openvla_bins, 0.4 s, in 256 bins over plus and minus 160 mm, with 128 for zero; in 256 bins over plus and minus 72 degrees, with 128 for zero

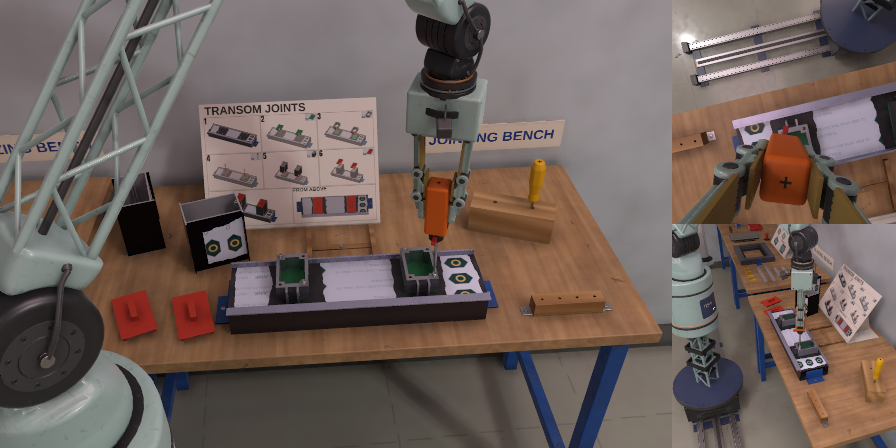R 187 -34 1215, 3 79 61, -95 -17 26, 41. Base. Camera 993, -3 -79 -61

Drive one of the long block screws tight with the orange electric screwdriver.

128 129 128 128 128 128 46 128 128 128
